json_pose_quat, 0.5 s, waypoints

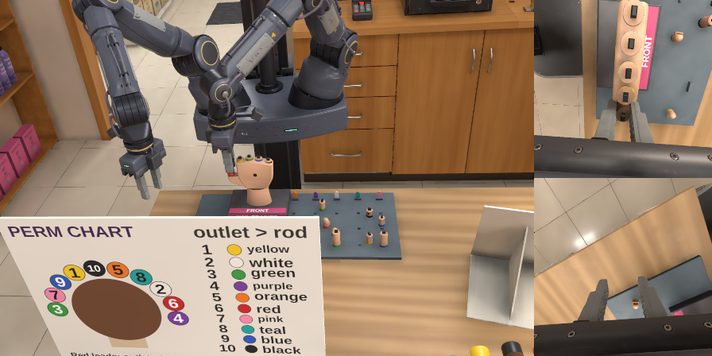R 477 -298 944, 0 0 -100, -87 50 0, 38. L 403 -104 948, 0 1 -100, 99 -11 0, 15. Camera 1580 64 1737, -81 -5 -58, 0 100 -9
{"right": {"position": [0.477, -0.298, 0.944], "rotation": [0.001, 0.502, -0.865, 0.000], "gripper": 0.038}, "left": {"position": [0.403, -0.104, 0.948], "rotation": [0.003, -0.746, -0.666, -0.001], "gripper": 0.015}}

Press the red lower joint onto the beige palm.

{"right": {"position": [0.477, -0.297, 0.943], "gripper": 0.030}, "left": {"position": [0.403, -0.104, 0.949], "rotation": [0.003, -0.746, -0.666, -0.002], "gripper": 0.029}}
